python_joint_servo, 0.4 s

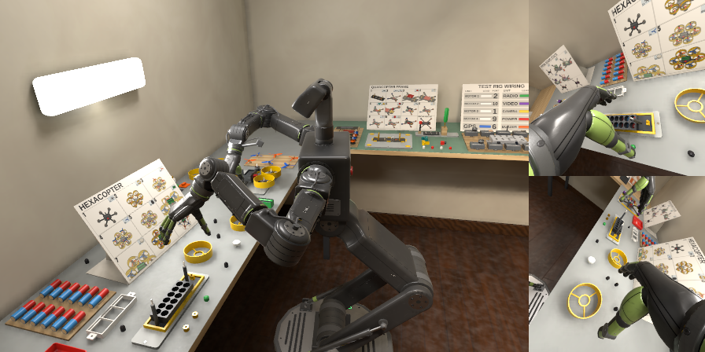R joints 106 34 -91 118 98 -55 14, 368 18 970, -1 0 -100, 29 96 0, 96, tips 15 -17 120, 21 111 121, 4 112 123, -12 112 119, -28 108 100. L joints 100 86 -73 123 -105 92 -126, 400 398 1010, 0 -1 -100, -94 -35 0, 96, tips 15 12 123, 21 -106 124, 4 -106 125, -13 -107 122, -28 -104 102. Torso joints 319. Base. Camera -56 1287 1590, 21 -89 -39, -98 -20 -8
right.servo_j([1.856, 0.585, -1.582, 2.056, 1.713, -0.956, 0.237])
right.gripper.move(0.096)
right.move_thumb(0.015, -0.017, 0.120)
right.move_index(0.021, 0.111, 0.121)
right.move_middle(0.004, 0.112, 0.123)
right.move_ring(-0.012, 0.112, 0.119)
right.move_little(-0.028, 0.108, 0.100)
left.servo_j([1.745, 1.502, -1.267, 2.150, -1.834, 1.599, -2.199])
left.gripper.move(0.096)
left.move_thumb(0.015, 0.012, 0.123)
left.move_index(0.021, -0.106, 0.124)
left.move_middle(0.004, -0.106, 0.125)
left.move_ring(-0.013, -0.107, 0.122)
left.move_little(-0.028, -0.104, 0.102)
torso.move(0.319)
base.move(0.000, 0.000, 0.000)

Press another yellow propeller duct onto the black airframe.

right.servo_j([1.854, 0.570, -1.585, 2.040, 1.713, -0.957, 0.235])
right.move_middle(0.004, 0.111, 0.122)
right.move_ring(-0.012, 0.111, 0.119)
right.move_little(-0.029, 0.110, 0.098)
left.servo_j([1.739, 1.505, -1.273, 2.136, -1.837, 1.586, -2.210])
base.move(-0.027, -0.039, 0.127)
